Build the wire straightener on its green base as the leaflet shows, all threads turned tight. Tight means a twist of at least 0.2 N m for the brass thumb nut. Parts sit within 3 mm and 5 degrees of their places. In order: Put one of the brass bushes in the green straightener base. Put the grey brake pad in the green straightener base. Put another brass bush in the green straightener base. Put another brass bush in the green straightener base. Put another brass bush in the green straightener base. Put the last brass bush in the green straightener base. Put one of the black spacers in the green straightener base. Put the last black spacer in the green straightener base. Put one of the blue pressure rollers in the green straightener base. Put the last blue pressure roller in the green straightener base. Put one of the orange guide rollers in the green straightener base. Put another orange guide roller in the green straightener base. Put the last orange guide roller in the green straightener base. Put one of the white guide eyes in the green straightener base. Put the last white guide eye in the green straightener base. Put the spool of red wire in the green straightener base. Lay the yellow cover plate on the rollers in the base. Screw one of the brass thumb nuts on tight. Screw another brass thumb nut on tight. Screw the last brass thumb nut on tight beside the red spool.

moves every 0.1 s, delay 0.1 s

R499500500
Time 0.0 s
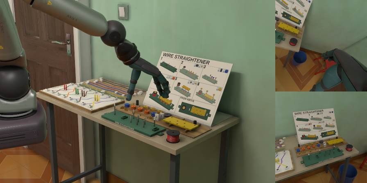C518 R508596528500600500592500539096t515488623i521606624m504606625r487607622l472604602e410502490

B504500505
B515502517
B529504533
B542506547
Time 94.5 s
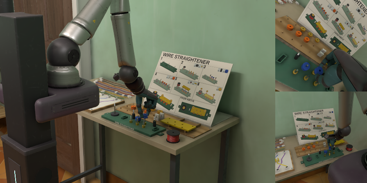C518 R508650625500600500570500572010t515528624i515564626m507544565r490542558l478541552e480512609

R500515499
R500511499
hold
hold
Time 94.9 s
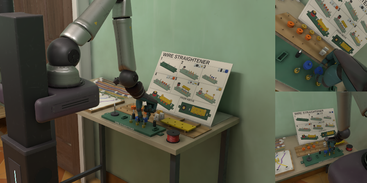C518 R508654625500600500570500572011t515528624i515564626m507544565r490542558l478541552e482516612

hold
hold
Rt501504499i501496499
Rt499500500i500499500
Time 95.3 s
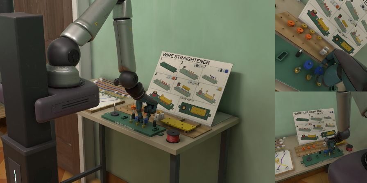C518 R508655625500600500570500572011t515528624i515564626m507544565r490542558l478541552e482516612

R499500499t500498500i500502500
Rt500496500i500504500
Rt500495500i500507500m500500502r500500502l500500502
Rt500497500m500501504r500498503l501498503
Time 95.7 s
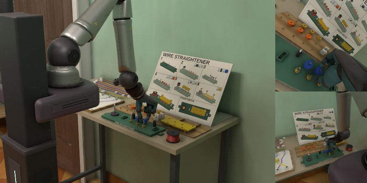C518 R508655625500600500570500572017t515524624i515568626m507544565r490542558l478541552e482517612

Ri500503500m500500506r500499506l501498505
Rm500500506l500499504
R500497499m500499505r500500504l500500503
R500493499m499500502l500500502
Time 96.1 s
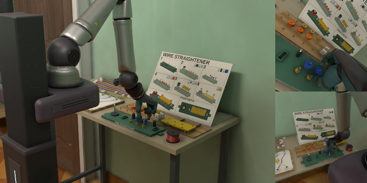C518 R508655625500600500570500572020t515523624i515572626m507544572r490540564l478539558e482516612

R501488504500502500500i500499500m499500502r500500502
R502484512500506500500l500500501
R503483526500511500500m500500501
R504486541500517500500
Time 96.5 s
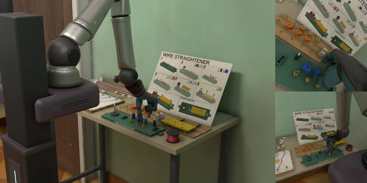C518 R508651628500600500573500568020t515523624i515571626m506544574r490540566l478539559e477512612

R505489553500521500500l501500501
R504494559500523500500
R504497561500524500500
R503501562500524500500
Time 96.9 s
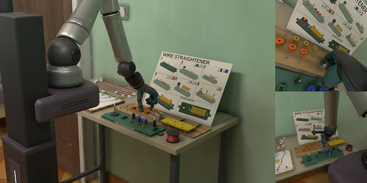C518 R510648645500600499587500549019t515523624i515571626m506544574r490540566l479539560e459514622

R502503557500522500500
R501506547501518499500
R501505533501512499500
R501504518
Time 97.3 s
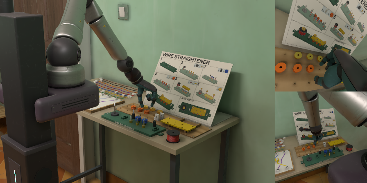C518 R511650661500600499596501529019t515523624i515571626m506544574r490540566l479539560e436527635

hold
hold
R500499500
hold
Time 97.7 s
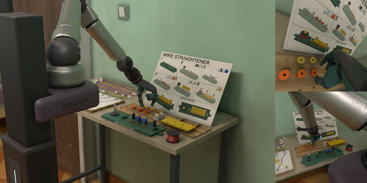C518 R511651664500600500596500527019t515523624i515571626m506544574r490540566l479539560e433530637

hold
R500506498
R500512498
R500517498
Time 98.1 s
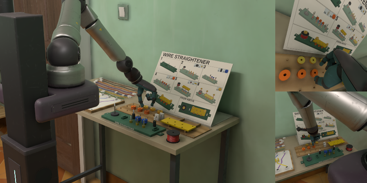C518 R511652664500600500596500527019t515523624i515571626m506544574r490540566l479539560e433531637

R499518498
R499516498
R500513498
R500509499
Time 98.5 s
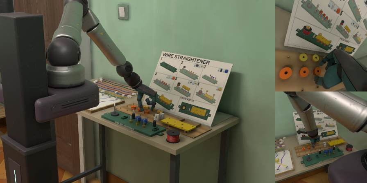C518 R511658663500600500596500527019t515523624i515571626m506544574r490540566l479539560e435534639

R500504499
hold
hold
Rt501505500i500494500
hold
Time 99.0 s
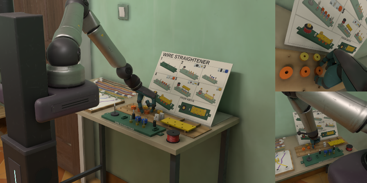C518 R511659663500600500596500527018t515524624i515570626m506544574r490540566l479539560e436535639

Rt500505500i500493500
Rt500504500i500493500
Rt500502500i500496499
Rt501506498i501493497m500500498r500500498l500500498
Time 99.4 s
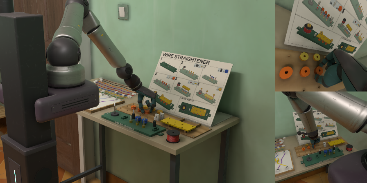C518 R511659663500600500596500527012t515526625i515564626m506544574r490540566l479539560e436535639

Rt501508498i501493497m500500497r500500497
R500496499t501510498i501492498m500500497l501500497
R500491497500501500500m500500497r500500497
R498484492500504500500t500508498m500500497r500500497l501500498
